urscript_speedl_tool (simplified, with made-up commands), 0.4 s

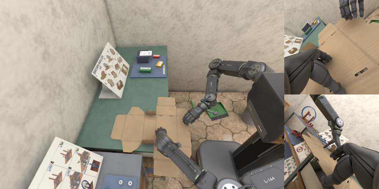R 220 820 453, -49 81 -33, -68 -59 -44, 55, tips 12 6 104, 18 73 105, 3 73 105, -11 73 102, -23 75 92. L 45 830 362, -4 100 1, -2 1 -100, 80, tips 12 7 104, 18 -86 105, 3 -86 105, -11 -86 103, -24 -85 87. Base. Camera 844, -7 75 66, 100 10 0

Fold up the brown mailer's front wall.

right: speedl(in_tool([-0.031, 0.069, -0.032, 0.05, 0.00, 0.02]), a=5)
right: rq_move(82)
right: set_thumb([0.000, 0.000, 0.000])
right: set_index([0.000, 0.000, 0.000])
right: set_middle([0.000, 0.000, 0.000])
right: set_ring([0.000, 0.000, 0.000])
right: set_little([0.000, 0.000, 0.000])
left: speedl(in_tool([0.000, 0.000, 0.000, 0.00, 0.00, 0.00]), a=5)
left: rq_move(2)
left: set_thumb([0.000, 0.000, 0.000])
left: set_index([0.000, 0.000, 0.000])
left: set_middle([0.000, 0.000, 0.000])
left: set_ring([0.000, 0.000, 0.000])
left: set_little([0.000, 0.000, 0.000])
set_base([0.000, 0.000, 0.000])
